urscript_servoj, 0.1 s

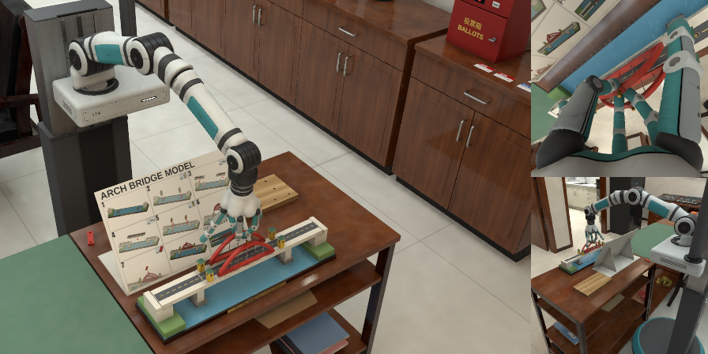R joints -7 63 53 -1 66 6, 765 82 168, -2 -2 -100, 100 1 -2, 9, tips 0 -13 147, 94 -30 143, 8 10 147, -8 10 147, -95 -31 143. Torso joints 767. Base. Camera 1838 -692 1310, -64 51 -58, 59 80 5
servoj([-0.1184, 1.0962, 0.9208, -0.0143, 1.1466, 0.1100])
rq_move(240)
set_thumb([0.000, -0.013, 0.147])
set_index([0.094, -0.030, 0.143])
set_middle([0.008, 0.010, 0.147])
set_ring([-0.008, 0.010, 0.147])
set_little([-0.095, -0.031, 0.143])
set_torso([0.767])
set_base([0.000, 0.000, 0.0000])

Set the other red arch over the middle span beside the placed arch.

servoj([-0.1123, 1.1044, 0.9212, 0.0015, 1.1374, 0.0971])
rq_move(255)
set_thumb([0.000, 0.001, 0.139])
set_index([0.094, -0.030, 0.144])
set_middle([0.006, 0.000, 0.142])
set_ring([-0.004, -0.002, 0.140])
set_little([-0.099, -0.032, 0.140])
set_base([0.000, 0.000, -0.0001])
